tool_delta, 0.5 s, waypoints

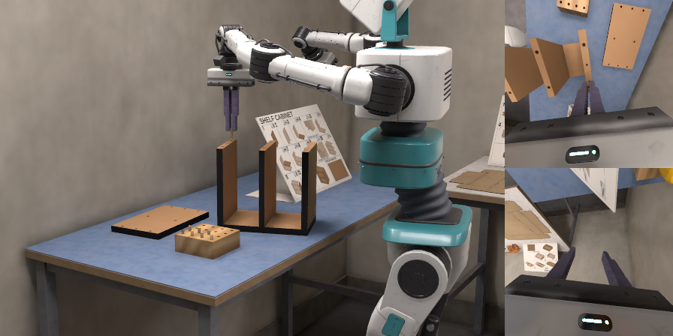R 316 279 2755, 54 71 45, -63 -1 78, 66. L -60 330 2133, 0 100 0, -98 0 22, 6. Base. Camera 605, 0 21 98, 100 0 0

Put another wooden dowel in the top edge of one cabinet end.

R500500500499501501500 L499501529500500500494 B500500500
